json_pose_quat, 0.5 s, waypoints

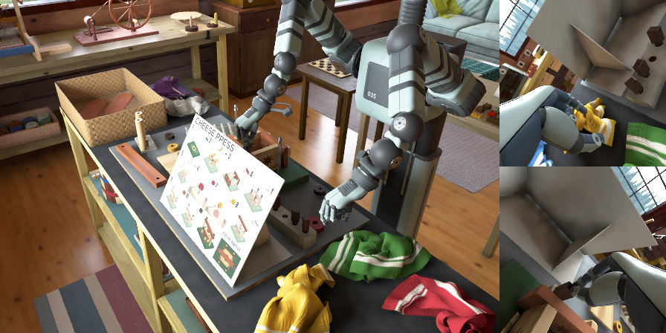R 532 -172 984, 6 -1 -100, 99 -11 6, 0, tips 12 36 104, 14 44 106, 6 37 56, -8 35 49. L 562 244 980, 1 0 -100, -95 31 -1, 24, tips 13 -14 104, 13 -64 105, 5 -37 62, -8 -34 56. Base. Camera 1167 745 1633, -48 -68 -55, -82 58 0
{"right": {"position": [0.532, -0.172, 0.984], "rotation": [0.025, 0.746, 0.665, 0.018], "gripper": 0.000, "thumb": [0.012, 0.036, 0.104], "index": [0.014, 0.044, 0.106], "middle": [0.006, 0.037, 0.056], "ring": [-0.008, 0.035, 0.049]}, "left": {"position": [0.562, 0.244, 0.980], "rotation": [0.003, -0.587, 0.809, -0.001], "gripper": 0.024, "thumb": [0.013, -0.014, 0.104], "index": [0.013, -0.064, 0.105], "middle": [0.005, -0.037, 0.062], "ring": [-0.008, -0.034, 0.056]}, "base": [0.000, 0.000, 0.000]}

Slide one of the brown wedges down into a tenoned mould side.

{"right": {"position": [0.530, -0.173, 0.957], "rotation": [0.020, 0.746, 0.665, 0.013], "thumb": [0.013, 0.042, 0.102], "index": [0.015, 0.034, 0.102], "middle": [0.006, 0.037, 0.055], "ring": [-0.008, 0.035, 0.050]}, "left": {"position": [0.563, 0.244, 0.978], "rotation": [0.002, -0.587, 0.809, -0.001], "gripper": 0.023, "thumb": [0.013, -0.015, 0.104]}}
